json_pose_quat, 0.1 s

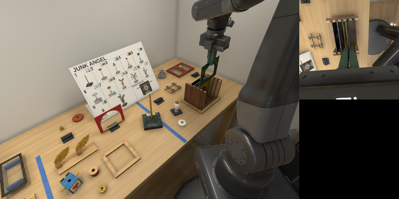R 40 -413 1096, -5 -4 -100, -59 80 0, 2. Base. Camera 339 221 1454, -1 -76 -65, -100 7 -7
{"arm": {"position": [0.040, -0.413, 1.096], "rotation": [0.029, 0.312, -0.950, 0.011], "gripper": 0.002}, "base": [0.000, 0.000, 0.000]}

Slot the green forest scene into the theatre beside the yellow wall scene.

{"arm": {"position": [0.038, -0.413, 1.085], "rotation": [0.035, 0.312, -0.949, 0.012], "gripper": 0.003}}
